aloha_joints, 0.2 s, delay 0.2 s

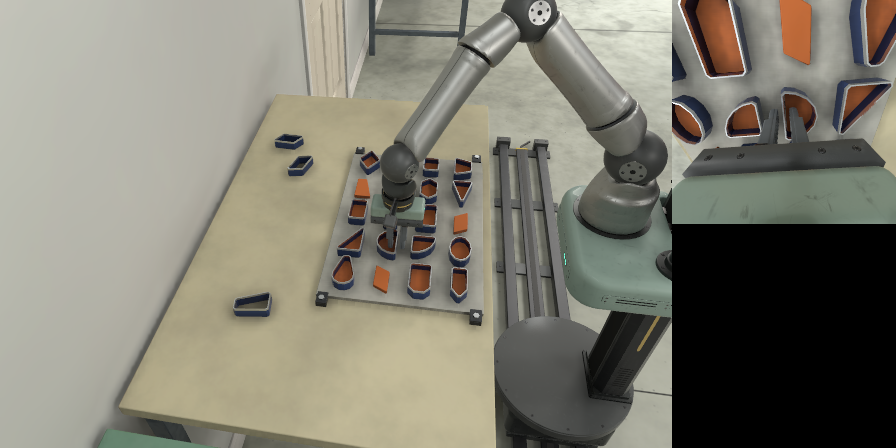R joints 14 40 42 107 -36 47 -44, 514 147 34, 0 0 -100, 100 1 0, 15. Torso joints 507. Base. Camera 441 1004 915, 17 -70 -69, -98 -19 -5
[0.251, 0.693, 0.728, 1.875, -0.626, 0.819, -0.774, 0.14, 0.507, 0.000, 0.000, 0.000]

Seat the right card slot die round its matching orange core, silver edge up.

[0.273, 0.650, 0.762, 1.849, -0.576, 0.868, -0.795, 0.14, 0.507, 0.000, 0.000, 0.000]
